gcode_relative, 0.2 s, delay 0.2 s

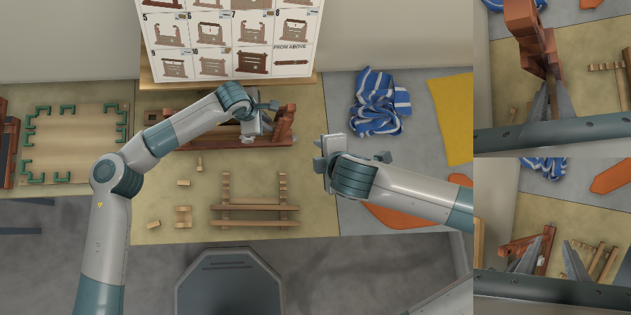R 554 -279 309, 40 -4 -91, -91 -8 -40, 43. L 683 -163 172, 5 -42 -91, -100 -1 -5, 17. Base. Camera 363 -51 1110, 23 -1 -97, -4 -100 0

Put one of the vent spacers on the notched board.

T1 G91 G1 X-0.5 Y0.3 Z0.3
T2 G91 G1 X-0.1 Y0.8 Z0.4 A0.1 B0.1 C0.0 S33.7
